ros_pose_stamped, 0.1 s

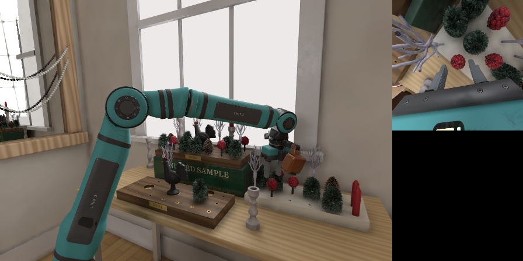R 683 -429 138, 9 15 -98, 86 -50 0, 51. Camera -162 -694 445, 78 60 -15, 61 -79 -2
pose: {position: {x: 0.6829, y: -0.4288, z: 0.1375}, orientation: {x: -0.863, y: -0.497, z: -0.076, w: 0.043}}
gripper: {position: 0.0507}

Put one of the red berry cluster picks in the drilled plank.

pose: {position: {x: 0.6835, y: -0.4286, z: 0.1160}, orientation: {x: -0.863, y: -0.497, z: -0.076, w: 0.043}}
